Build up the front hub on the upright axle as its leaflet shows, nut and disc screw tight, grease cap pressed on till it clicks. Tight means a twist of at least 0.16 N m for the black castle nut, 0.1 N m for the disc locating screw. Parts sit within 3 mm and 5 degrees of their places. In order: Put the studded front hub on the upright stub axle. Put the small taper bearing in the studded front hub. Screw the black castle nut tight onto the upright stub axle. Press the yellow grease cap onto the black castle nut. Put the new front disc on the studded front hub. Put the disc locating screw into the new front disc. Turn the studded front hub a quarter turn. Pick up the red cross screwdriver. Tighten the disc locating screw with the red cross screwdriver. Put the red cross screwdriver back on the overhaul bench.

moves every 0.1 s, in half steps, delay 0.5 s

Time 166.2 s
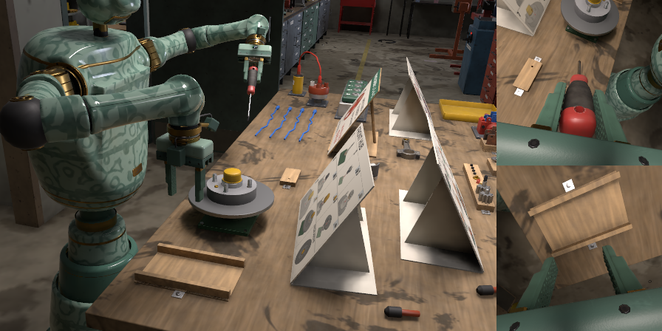C523 R469622487500600500592500460056e406573454 L505600657494568426400500508033e443577721

hold
hold
B500501500
B500506500
B501512501
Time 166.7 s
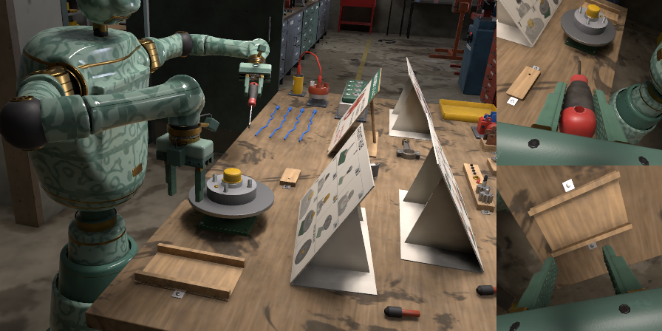C523 R469622487500600500592500460056e406573454 L506610660495553415400500506033e438581722

B502519502
B502525502
L500500502 B502531502
B502536503
B503541504
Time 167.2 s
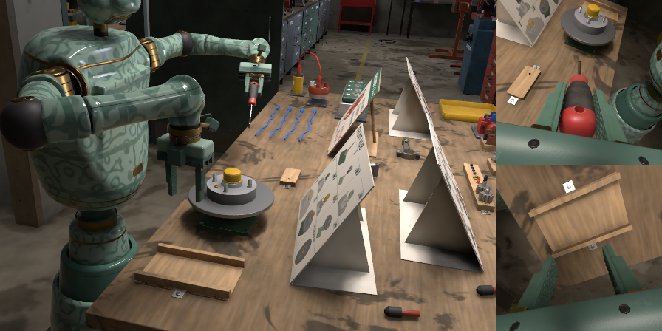C523 R469622488500600501592500460056e406573455 L506610661494553415400500507033e438581723

B503546504
B503550504
B504553504
B504556505
B504558505
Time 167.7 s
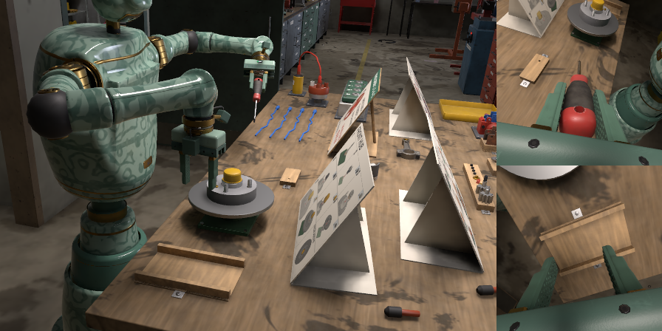C523 R475622504500600500592500461056e412573469 L511610678495553415400500506033e442581738

B504559505
B504559505
B504559505
B504557505
B504556504
